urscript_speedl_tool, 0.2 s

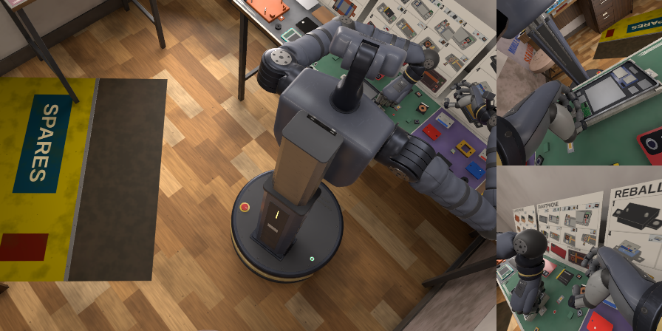R 729 1206 804, -67 61 42, 53 0 85, 26, tips 16 18 106, 16 76 108, 6 44 75, -10 40 66, -21 39 59. L 548 1331 856, -6 99 12, 74 -4 68, 0, tips 18 -35 106, 19 -55 108, 6 -44 68, -10 -41 61, -22 -40 55. Base. Camera 2164, 3 92 40, 100 -4 0

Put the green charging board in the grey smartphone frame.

speedl(in_tool([0.000, 0.000, 0.000, 0.00, 0.00, 0.00]), a=5) # right
rq_move(184) # right
set_thumb([0.000, 0.000, 0.000]) # right
set_index([0.000, 0.000, 0.000]) # right
set_middle([0.000, 0.000, 0.000]) # right
set_ring([0.000, 0.000, 0.000]) # right
set_little([0.000, 0.000, 0.000]) # right
speedl(in_tool([-0.004, -0.003, 0.005, 0.00, 0.01, 0.06]), a=5) # left
rq_move(255) # left
set_thumb([0.000, 0.000, 0.000]) # left
set_index([0.000, 0.000, 0.000]) # left
set_middle([0.000, 0.000, 0.000]) # left
set_ring([0.000, 0.000, 0.000]) # left
set_little([0.000, 0.000, 0.000]) # left
set_base([0.000, 0.000, 0.00])
